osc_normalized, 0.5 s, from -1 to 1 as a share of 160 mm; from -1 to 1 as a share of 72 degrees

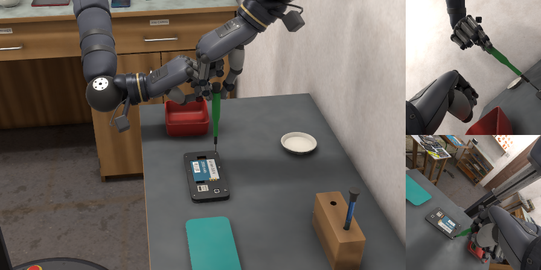R 476 -36 1024, -5 3 -100, -95 -32 3, 1, tips 15 37 124, 15 62 125, 7 45 63, -10 43 56, -22 42 51. L 465 77 961, 83 26 -49, -51 2 -86, 0, tips 21 -44 81, 17 -48 124, 6 -44 74, -10 -40 66, -23 -38 60. Base. Camera 509 -868 1489, -6 83 -56, 100 7 -1

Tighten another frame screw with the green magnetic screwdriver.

[-0.004, -0.003, -0.021, 0.000, 0.000, 0.000, 1.00, 0.000, 0.000, 0.000, 0.000, 0.000, 0.000, 0.000, 0.000, 0.000, 0.000, 0.000, 0.000, 0.000, 0.000, 0.000, 0.000, 0.000, 0.000, 0.000, 0.000, 0.000, 1.00, 0.000, 0.000, 0.000, 0.000, 0.000, 0.000, 0.000, 0.000, 0.000, 0.000, 0.000, 0.000, 0.000, 0.000, 0.000, 0.000, 0.000, 0.000]
